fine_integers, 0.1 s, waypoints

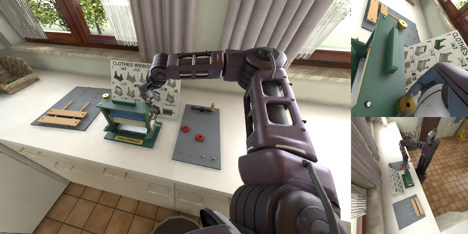R 561 -138 208, -1 -1 -100, 94 35 -1, 11, tips 11 22 104, 13 55 105, 6 37 58, -9 33 52, -18 33 47. Base. Head -28 46. Camera 123 -41 561, 61 -32 -72, -47 -88 0
56081,-13767,20839,-17888,-25752,173,1131,1121,2184,10393,1254,5488,10491,571,3661,5814,-857,3348,5207,-1755,3299,4713,0,0,0,-4874,8031

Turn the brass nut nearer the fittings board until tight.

56048,-13724,20934,-25845,-17806,68,0,1539,3882,9879,1507,3782,9893,572,3661,5514,-857,3348,5007,-1757,3293,4574,30,32,-5,-4838,8036
